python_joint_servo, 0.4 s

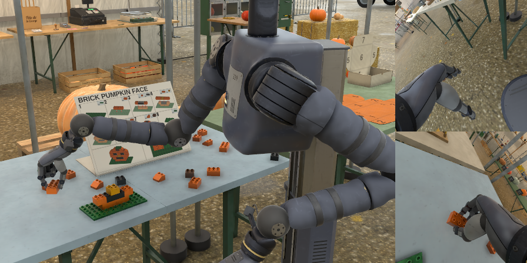R joints 24 22 -14 86 12 -70 22, 621 -295 865, 0 0 -100, 98 -18 0, 14, tips 15 26 124, 16 66 125, 6 44 68, -10 40 61, -21 40 55. L joints -60 6 6 136 6 -43 6, 186 249 795, -6 -2 -100, -100 -6 6, 96, tips 15 12 123, 21 -106 124, 4 -106 125, -13 -107 122, -28 -104 102. Torso joints 769. Base. Camera 416 1112 1523, -17 -93 -34, -98 18 0
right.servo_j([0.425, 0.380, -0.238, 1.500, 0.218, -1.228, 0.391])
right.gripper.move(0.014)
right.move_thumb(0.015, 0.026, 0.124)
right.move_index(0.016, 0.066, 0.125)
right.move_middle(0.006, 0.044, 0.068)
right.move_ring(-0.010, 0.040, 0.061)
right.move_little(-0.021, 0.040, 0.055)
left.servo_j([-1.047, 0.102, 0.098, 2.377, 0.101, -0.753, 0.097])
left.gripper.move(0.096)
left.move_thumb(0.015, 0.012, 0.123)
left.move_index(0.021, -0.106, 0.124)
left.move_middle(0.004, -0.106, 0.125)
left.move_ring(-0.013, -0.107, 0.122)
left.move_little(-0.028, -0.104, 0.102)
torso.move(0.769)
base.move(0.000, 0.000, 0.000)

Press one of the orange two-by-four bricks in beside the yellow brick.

right.servo_j([0.214, 0.298, -0.201, 1.891, -0.125, -1.587, 0.781])
right.gripper.move(0.000)
right.move_thumb(0.018, 0.060, 0.111)
right.move_index(0.021, 0.032, 0.110)
right.move_middle(0.006, 0.044, 0.064)
right.move_ring(-0.010, 0.040, 0.058)
right.move_little(-0.021, 0.041, 0.053)
left.servo_j([-1.047, 0.102, 0.097, 2.377, 0.100, -0.751, 0.097])
